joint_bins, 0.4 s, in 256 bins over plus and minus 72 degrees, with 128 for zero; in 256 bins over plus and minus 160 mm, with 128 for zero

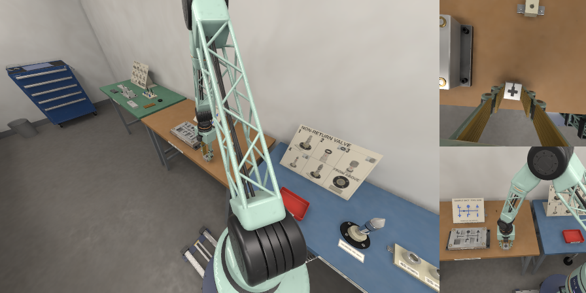R joints 31 47 120 0 14 -117, 592 -338 42, 0 0 -100, -100 6 0, 47. Torso joints 225. Camera 35 149 819, 49 -54 -69, -74 -67 0

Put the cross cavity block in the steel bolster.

126 120 122 128 142 128 55 128
